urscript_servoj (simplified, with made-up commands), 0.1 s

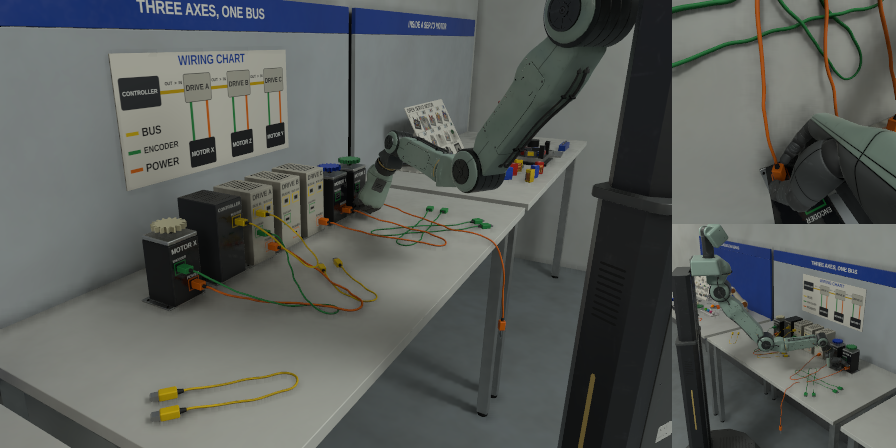R joints 4 32 65 12 -65 -159, 832 -34 44, 90 -17 -41, -29 49 -82, 15, tips 20 32 148, 20 81 150, 8 52 89, -13 48 79. Torso joints 674. Base. Camera -560 838 521, 83 -45 -32, -48 -88 0
servoj([0.0647, 0.5565, 1.1360, 0.2148, -1.1321, -2.7715])
rq_move(222)
set_thumb([0.020, 0.032, 0.148])
set_index([0.020, 0.081, 0.150])
set_middle([0.008, 0.052, 0.089])
set_ring([-0.013, 0.048, 0.079])
set_torso([0.674])
set_base([0.000, 0.000, 0.0000])

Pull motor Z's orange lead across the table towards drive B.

servoj([0.0686, 0.5280, 1.2045, 0.2135, -1.1713, -2.7665])
rq_move(223)
set_index([0.020, 0.079, 0.150])
set_middle([0.008, 0.053, 0.089])
set_ring([-0.013, 0.049, 0.079])
set_base([0.000, 0.000, 0.0001])
